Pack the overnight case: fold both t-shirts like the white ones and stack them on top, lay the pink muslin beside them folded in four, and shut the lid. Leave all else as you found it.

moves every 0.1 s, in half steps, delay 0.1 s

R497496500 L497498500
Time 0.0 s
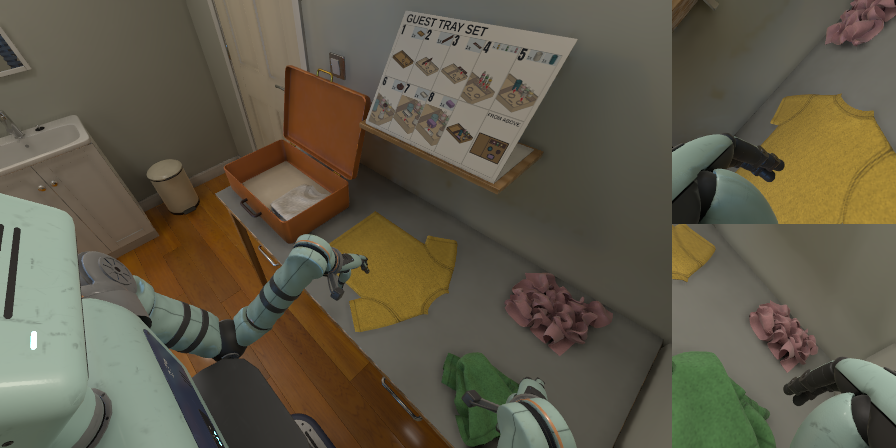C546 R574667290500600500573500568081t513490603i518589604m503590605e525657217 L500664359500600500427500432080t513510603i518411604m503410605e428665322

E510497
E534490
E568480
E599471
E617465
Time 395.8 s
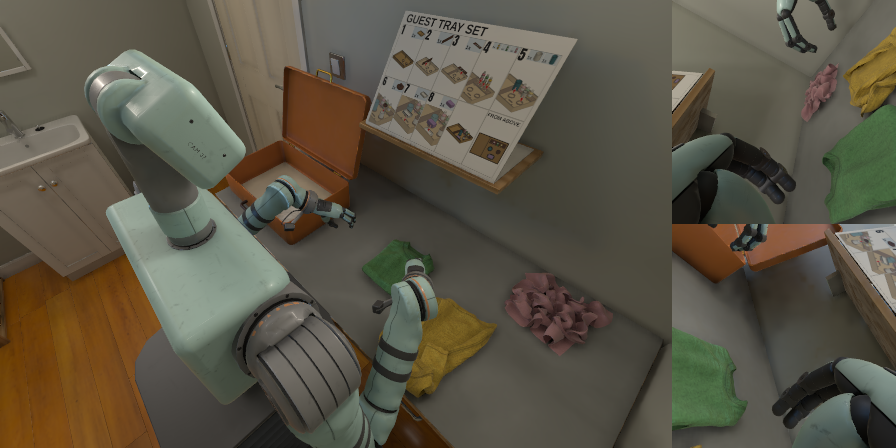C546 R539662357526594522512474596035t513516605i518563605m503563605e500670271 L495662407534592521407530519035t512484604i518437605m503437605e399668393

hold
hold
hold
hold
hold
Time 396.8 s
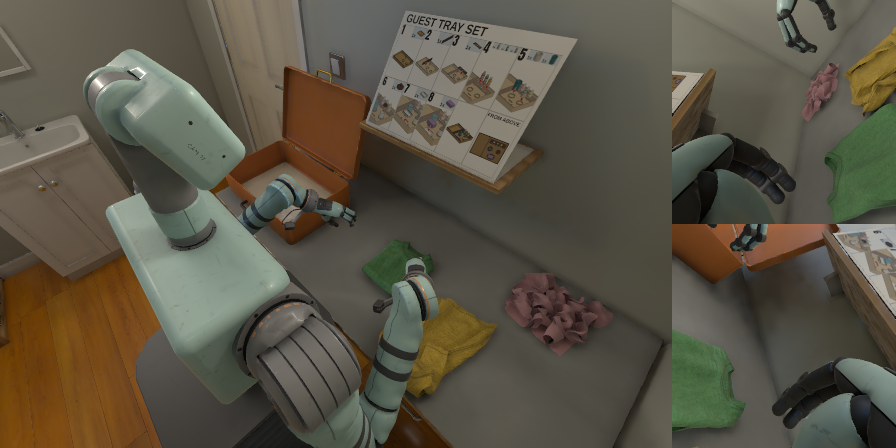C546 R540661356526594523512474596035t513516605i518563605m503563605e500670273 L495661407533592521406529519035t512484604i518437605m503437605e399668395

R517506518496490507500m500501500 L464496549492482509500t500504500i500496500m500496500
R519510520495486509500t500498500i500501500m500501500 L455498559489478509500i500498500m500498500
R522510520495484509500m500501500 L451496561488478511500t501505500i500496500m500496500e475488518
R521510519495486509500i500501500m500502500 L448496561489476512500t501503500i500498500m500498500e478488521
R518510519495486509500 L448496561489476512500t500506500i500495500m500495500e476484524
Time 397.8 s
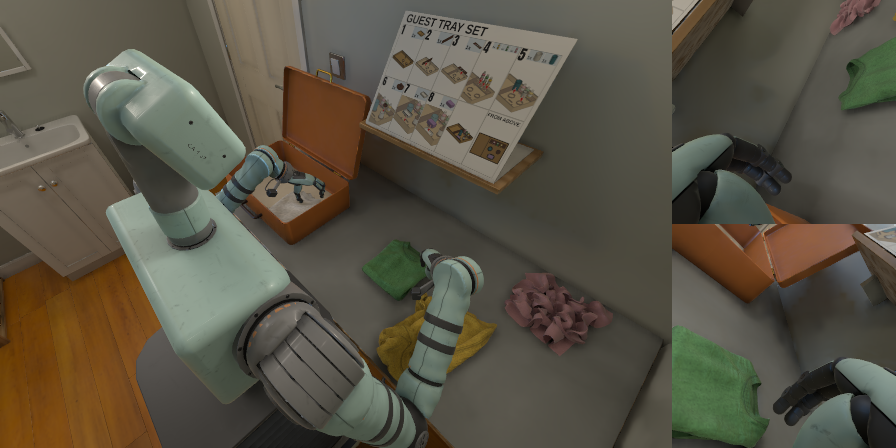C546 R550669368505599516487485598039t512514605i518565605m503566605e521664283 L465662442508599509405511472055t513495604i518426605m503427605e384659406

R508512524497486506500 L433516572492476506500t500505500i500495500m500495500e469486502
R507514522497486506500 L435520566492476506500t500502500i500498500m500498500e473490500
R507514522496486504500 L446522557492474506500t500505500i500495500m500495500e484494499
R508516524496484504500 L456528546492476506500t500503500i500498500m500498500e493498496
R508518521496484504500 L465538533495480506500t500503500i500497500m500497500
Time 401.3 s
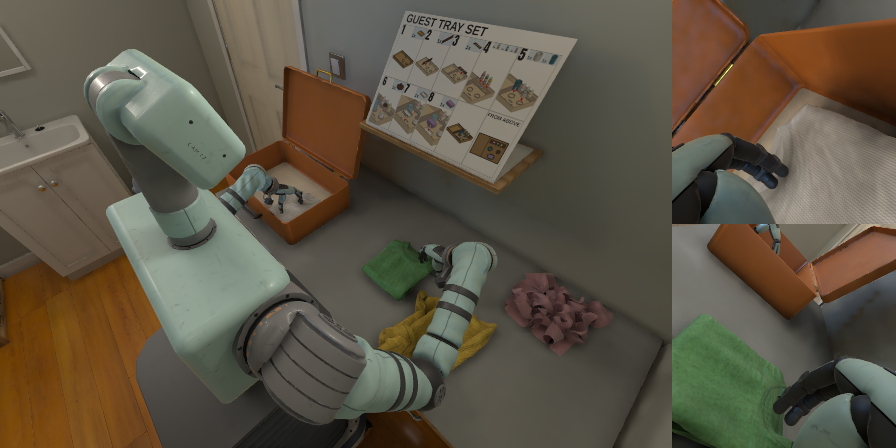C546 R554682380496599510460489591039t512514605i518565605m503566605e530658297 L444694464500600500420500440070t512502604i518419605m503419605e380663395

L500500500
L500502500
hold
L500500497
hold
hold
L499500499
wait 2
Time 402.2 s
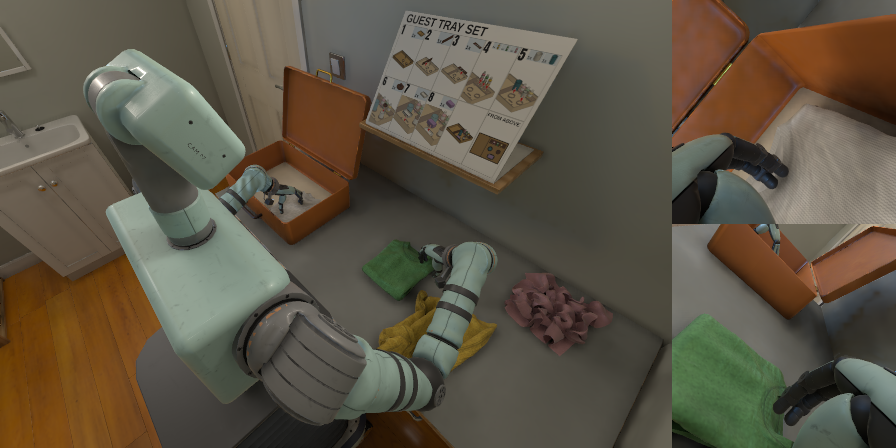C546 R554682380496599510460489591039t512514605i518565605m503566605e530658297 L445694464500600501420501440070t512502604i518419605m503419605e381663395

L500500497
hold
Lm501500501
hold
hold
L499500499
L499502499
L499502499499500501500
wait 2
L501500501
L504500504499502501500m499501500
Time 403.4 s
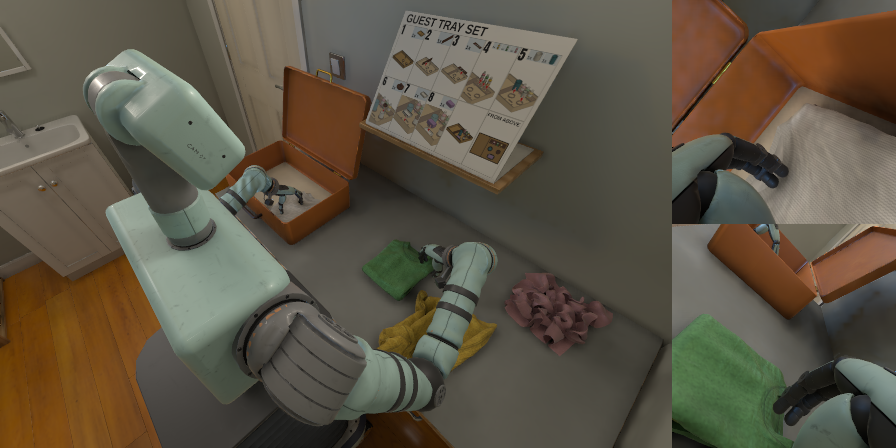C546 R554682380496599510460489591039t512514605i518565605m503566605e530658297 L445695464500600501420500440069t512502604i518419605m504420606e381663395

L507500507499504501500
L509500511499504501500m499498499
L511500512500504500500
L511500512499506499500m500496500
L509500511
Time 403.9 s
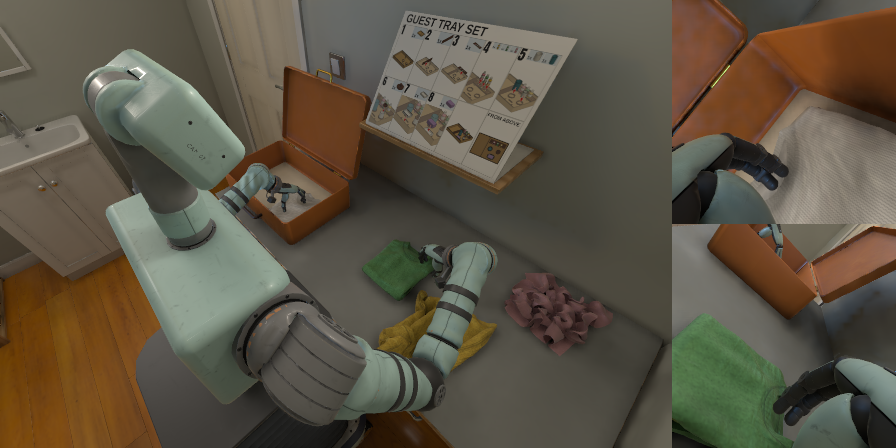C546 R554682381496599510460489591039t512514605i518565605m503566605e530658297 L447695467500600500418500443069t512502604i518419605m503421604e382663398

L509500511499504501500m500496501
L509500511499506501500
L509500511499506501500
L509500511500504500500
L509500511500504500500
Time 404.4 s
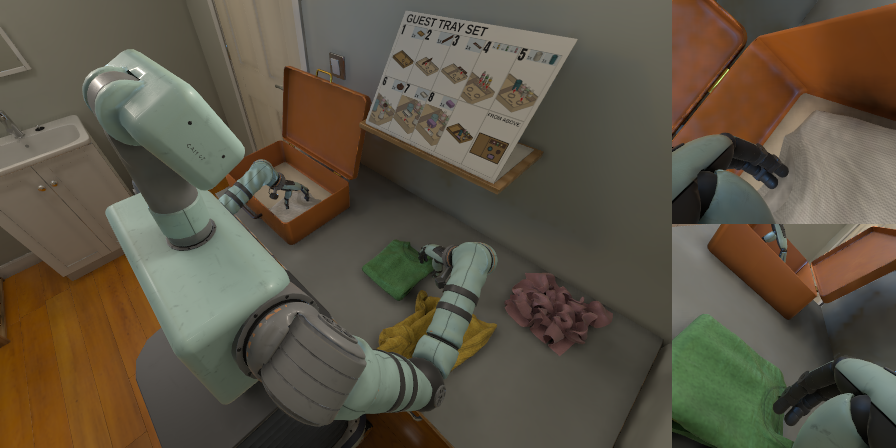C546 R554682380496599510460489591039t512514605i518565605m503566605e530658297 L450695470500600500415500447070t512502604i518419605m503419605e385662403

L508502510499504501500
L506500505
hold
hold
hold
L494494495
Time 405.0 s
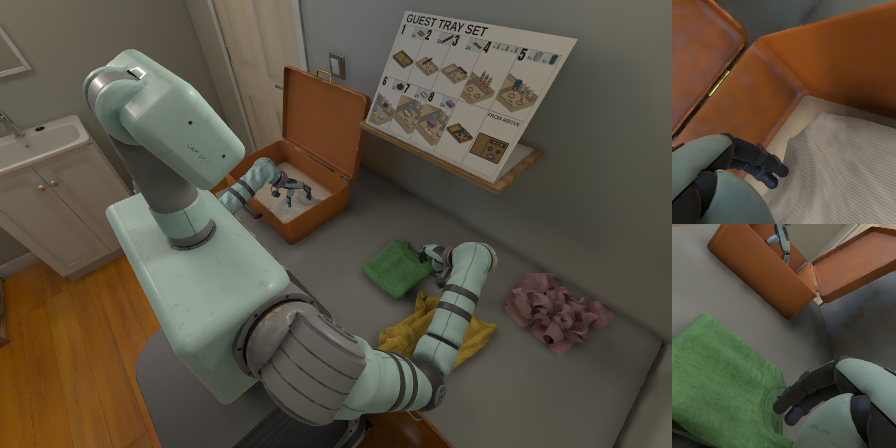C546 R554682380496599510460489591039t512514605i518565605m503566605e530658297 L451695472500600499414500449070t512502604i518419605m503420605e386661405

L488490489m500497501
L482488481500498500500m500499500
L477490474500494500500m500502500
L474492469500490500500e484508467
L476494467501490501500
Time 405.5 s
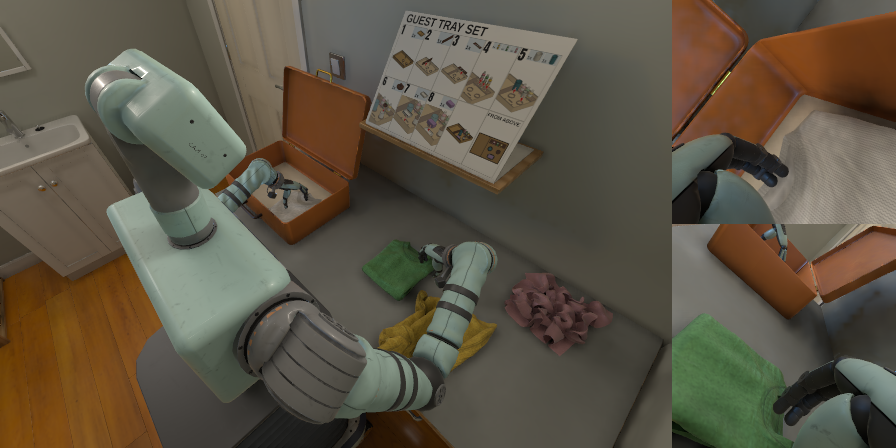C546 R554682381496599510460490591039t512514605i518565605m503566605e530658297 L448693468500600499415499447071t512502604i518419605m503417606e382661402

L479498470501492501500
L482500475500492500500
L486506482
L491510489500498500500
L497508495m500501500
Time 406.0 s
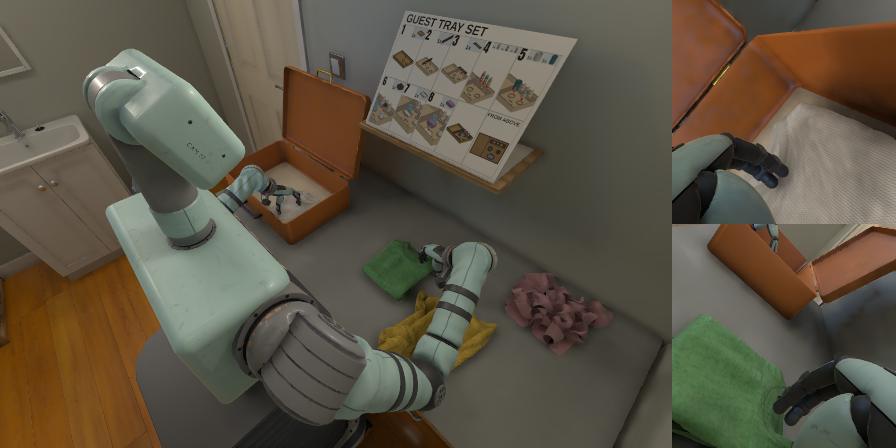C546 R554682380496599510460489591039t512514605i518565605m503566605e530658297 L442694461500600500420500440070t512502604i518419605m503418605e378663393

Lm500502500
Lm500502500
L499502499m500503500
hold
L499504499m501502501
L499506499
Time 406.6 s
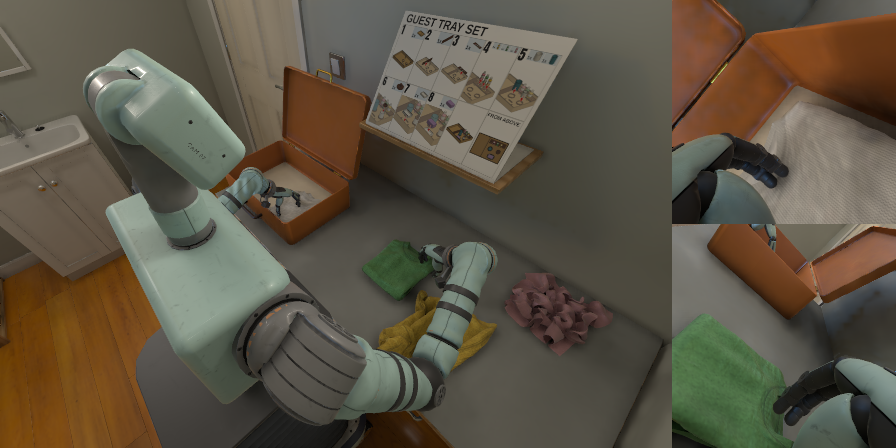C546 R554682381496599510460489591039t512514605i518565605m503566605e530658297 L442695461500600500420500440070t512502604i518419605m503419605e378663392

hold
Lm500502501
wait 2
L499506499
L499508499
hold
